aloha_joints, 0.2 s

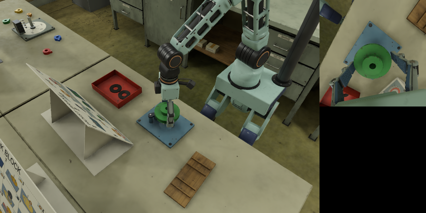R joints 11 16 -6 114 2 50 20, 436 -120 83, 1 0 -100, 62 78 0, 113. Torso joints 300. Base. Camera 933 298 835, -49 -46 -74, -68 73 0
[0.191, 0.278, -0.111, 1.992, 0.039, 0.866, 0.349, 0.82, 0.300, 0.000, 0.000, 0.000]

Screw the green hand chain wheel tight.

[0.253, 0.277, -0.038, 1.991, 0.011, 0.867, -0.067, 0.82, 0.300, 0.000, 0.000, 0.000]
